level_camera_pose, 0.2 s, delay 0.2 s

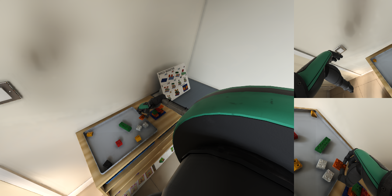R -18 568 518, -1 100 0, -83 0 56, 8, tips 17 31 107, 18 62 108, 7 45 63, -10 42 56, -22 42 51. L -394 124 203, -1 100 0, 71 1 -70, 96, tips 15 12 123, 21 -106 124, 4 -106 125, -13 -107 122, -28 -104 102. Base. Head -45 37. Camera 645, 1 61 79, 100 -2 0
R496642380499600500417500556008t500500500i500500500m500500500r500500500l500500500 L401531301499600500571501430096t500500500i500500500m500500500r500500500l500500500 B500500500 E500500

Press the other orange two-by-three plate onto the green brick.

R514642396500600500426500568000t500508496i501492496
